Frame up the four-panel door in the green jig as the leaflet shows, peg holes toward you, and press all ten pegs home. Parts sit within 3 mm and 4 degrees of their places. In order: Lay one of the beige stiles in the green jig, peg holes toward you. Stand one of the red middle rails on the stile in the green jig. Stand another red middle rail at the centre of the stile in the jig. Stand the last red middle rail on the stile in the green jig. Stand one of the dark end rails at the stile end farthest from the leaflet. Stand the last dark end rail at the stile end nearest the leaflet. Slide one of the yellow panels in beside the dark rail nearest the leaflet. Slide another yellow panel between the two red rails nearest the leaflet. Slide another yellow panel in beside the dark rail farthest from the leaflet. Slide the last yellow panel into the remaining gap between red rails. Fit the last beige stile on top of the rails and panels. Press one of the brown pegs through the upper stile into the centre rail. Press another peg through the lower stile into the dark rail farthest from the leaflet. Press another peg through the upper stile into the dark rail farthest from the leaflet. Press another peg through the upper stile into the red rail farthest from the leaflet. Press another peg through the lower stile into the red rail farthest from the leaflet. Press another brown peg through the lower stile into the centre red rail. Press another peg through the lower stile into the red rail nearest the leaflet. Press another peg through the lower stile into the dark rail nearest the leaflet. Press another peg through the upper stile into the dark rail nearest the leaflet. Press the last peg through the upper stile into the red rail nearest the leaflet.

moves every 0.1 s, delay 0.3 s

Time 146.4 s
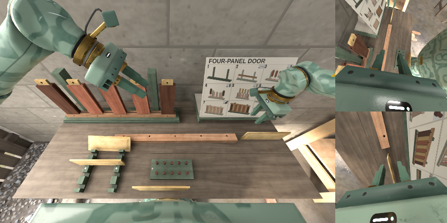C552 R601610323500600501500499600034e632537259 L484557313571571501500501400036e386551286 E500551

hold
hold
R500499500
B500495500
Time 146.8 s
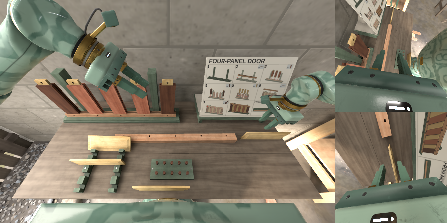C552 R610614319500600500500500600034e634539253 L484557313571571501500501400036e386551286 E500551

B499485500
B499473501
B499465501
B498463500
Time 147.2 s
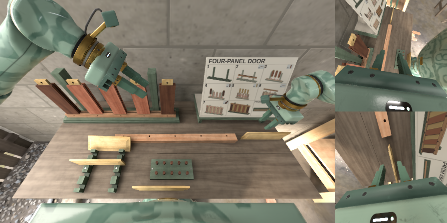C552 R610613319501600500500500600034e635539253 L484557313571570501500501400036e387551286 E500551

B498468500
B499478501
hold
hold
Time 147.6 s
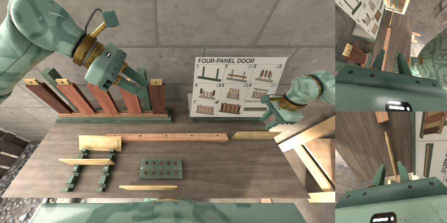C552 R610614319500600500500500600034e634539253 L484557313571571501500501400036e386551286 E500551

hold
hold
hold
hold
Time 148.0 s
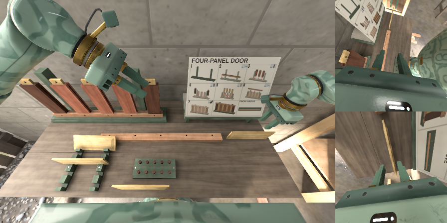C552 R610614319500600500500500600034e634539253 L484558313571571501500501400036e386551286 E500551

hold
R499507499
R500516499
R500524500
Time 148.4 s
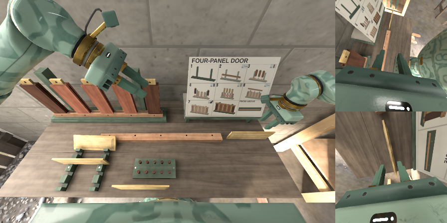C552 R610614319500600500500500600034e634539253 L484557313571571501500501400036e386551286 E500551

R499528500
R499526499
R500520499500501500500
R500511499
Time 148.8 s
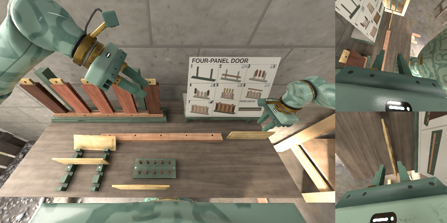C552 R610620319500600500500500600034e634540255 L484557313571571501500501400036e386551286 E500551

hold
hold
hold
hold
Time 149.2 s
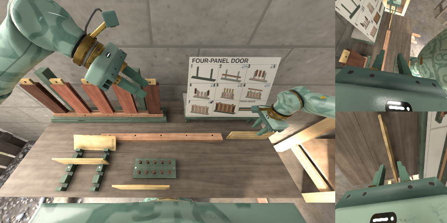C552 R609629319500600500501500600034e633543257 L484557313571571501500501400036e386551286 E500551

R501506500
R501514500
R500520500
R500522500
R500520500
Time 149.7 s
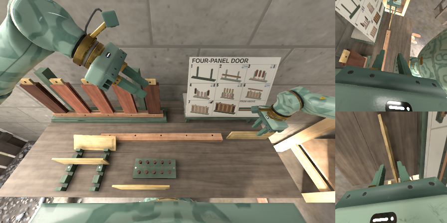C552 R610630319500600500501500600034e633543258 L484557313571571501500501400036e386551286 E500551

R500516500
R500509499
R500503499
hold
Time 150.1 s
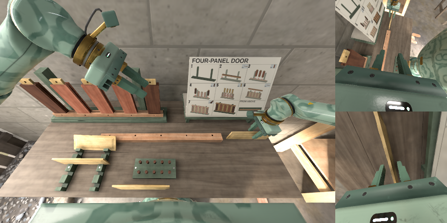C552 R610639319500600500501500600034e631546261 L484557313571571501500501400036e386551286 E500551

R500499500500500500466
hold
hold
hold
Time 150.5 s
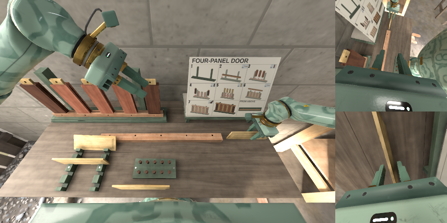C552 R610641319500600500501500600034e631547261 L484557313571571501500501400036e386551286 E500551

hold
hold
R500488499
R500475499
R499460500
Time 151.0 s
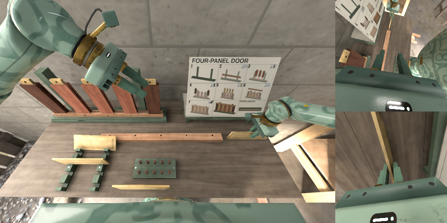C552 R610641319500600500501500600013e631547261 L484557313571571501500501400036e386551286 E500551

R494452500500500501500
R479455498500500505500
R463465497500499508500
R451474496499499511500e499491504
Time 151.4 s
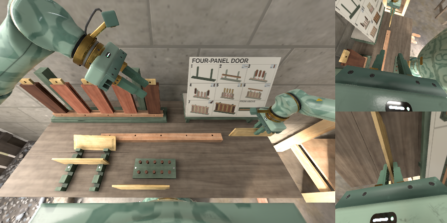C552 R609629319500600500501500600013e633544258 L484557313571571501500501400036e386551286 E500551

R444479496499500513500
R444483496500500513500
R443483495500500513500
R443483495500500513500
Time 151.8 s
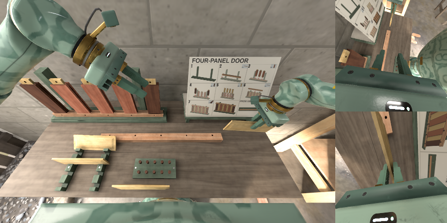C552 R593615318488599500500500600013e634540256 L484557313571571501500501400036e386551286 E500551

R443483495500500514500
R443482495500500514500
R444482495500500513500
R443482495500500513500
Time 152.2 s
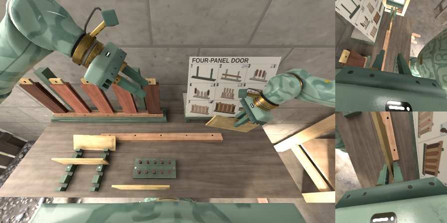C552 R566607316467595500500500600013e631539262 L484557313571571501500501400036e386551286 E500551

R443482495500500514500e488501520
R443481496500500514500
R444481496500500514500
R443482495500500514500
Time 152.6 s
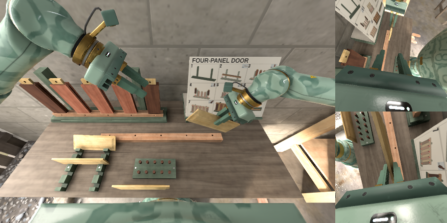C552 R542599314450587500500500600013e627540270 L484557313571571501500501400036e386551286 E500551

R445482495500500513500
R456485496500500511500
R468488497500500509500
R483494498
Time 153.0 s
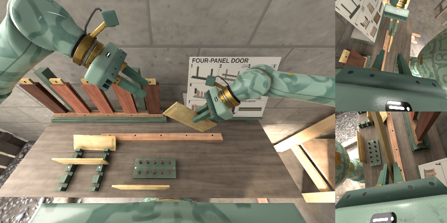C552 R521593312437578500500500600013e621542278 L484557313571571501500501400036e386551286 E500551

R494497499
hold
hold
R500500500 L508504499
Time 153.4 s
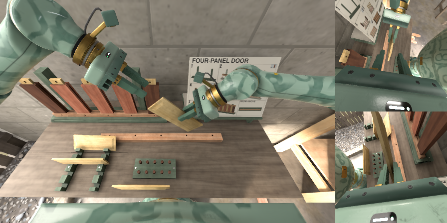C552 R510589311430571500500500600013e616544284 L484557313571571501500501400036e386551286 E500551

L516509498499500499500
L521515498
L521518499
L519517499
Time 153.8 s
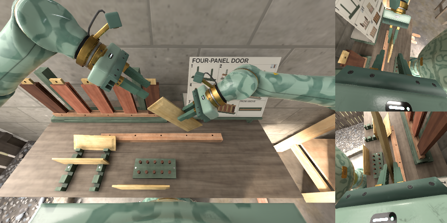C552 R510589311430571500500500600013e616544284 L487559313571570501500501400036e387551287 E500551

L515514499
L509508499
hold
hold
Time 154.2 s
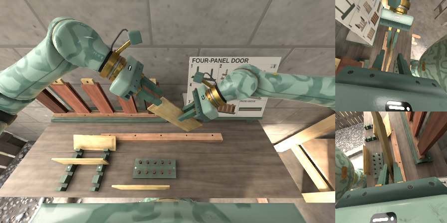C552 R510589311430571500500500600013e616544284 L495566312571570500500500400036e392555290 E500551

L499500499500500500465
hold
hold
hold
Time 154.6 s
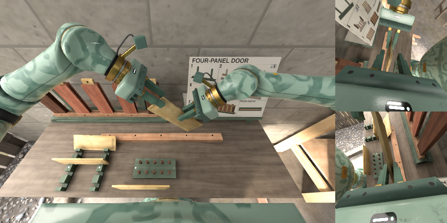C552 R510589311430571500500500600013e616544284 L497567312571570500500500400035e394557291 E500551

hold
R500499499500501501500
hold
R500499500
R500499500 L500499500
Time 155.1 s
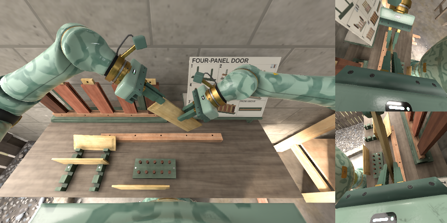C552 R510589311430571500500500600013e616544284 L496567312571570500500500400006e394557291 E500551

R500499500500500500522
hold
hold
R500500499
R501499499
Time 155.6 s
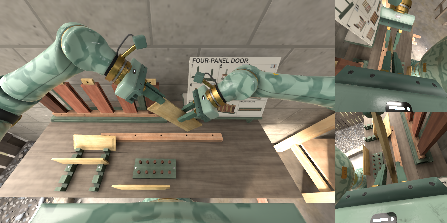C552 R510589311429571500500500600035e616544284 L496567312571570500500500400006e394557291 E500551

R507493499
R515486499 L499498499
R527481499500500498500 L497490500500500503500
R537481497500500496500e519484476 L493480503500500507500
R545492495500500492500 L488469505500500511500
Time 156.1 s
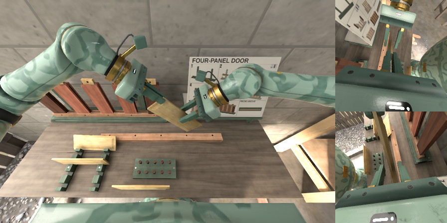C552 R512587311429571500500500600035e617544283 L496567312571570500500500400006e394556291 E500551

R549504493500500488500 L483460507501500514500
R551511492500500486500 L481455510501500516500
R552513492500499485500 L480455513500500517500
R553514492500499485500 L480459518500500518500
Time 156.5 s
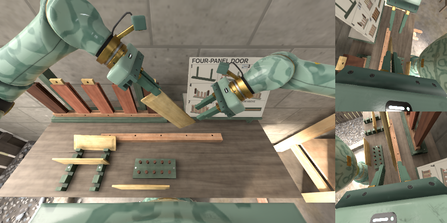C552 R528583310436576501501500600035e625539273 L492558314562578500500500400006e395548294 E500551

R551514492499500485500 L480465523501500518500
R550513492499500485500 L479471531501500518500
R549512492500500485500 L479477538501500518500
R540510494500500488500 L479483543501500518500
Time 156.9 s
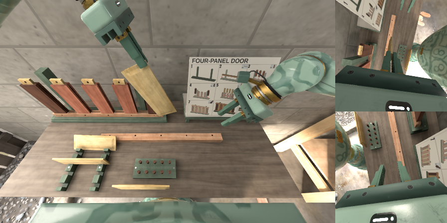C552 R550588307452588501500499600035e631537261 L484540321540592500500500400006e401525296 E500551

R529508495500500491500 L479486546501500518500
R515504498 L482491547501500515500
R505501499 L486496543501500512500
L490502535501500508500
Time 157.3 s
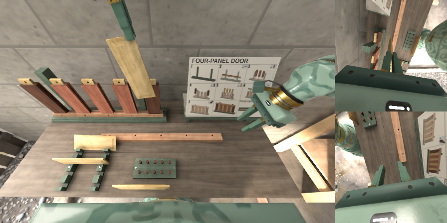C552 R570593304470595501500499600035e635538250 L473530340511599500499500400006e418502294 E500551

L495505526
L498504514
hold
hold
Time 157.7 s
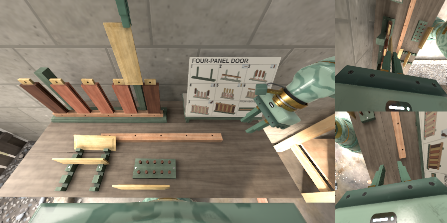C552 R571593304471596501500499600035e636538249 L469530353500600500499500400006e432499295 E500551

hold
L500501500
L501503502
L501505502
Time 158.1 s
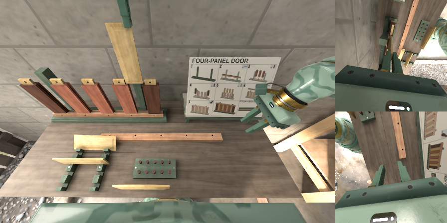C552 R571593304471596501500499600035e636538249 L469531356500600501499501400006e436500296 E500551

L500505501
L500504500
L500505499
L500505499
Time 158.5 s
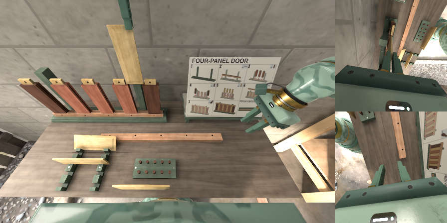C552 R571593304471596501500499600035e636538249 L469532357499600501499501400006e436501297 E500551

L500505500
hold
L500500499
hold
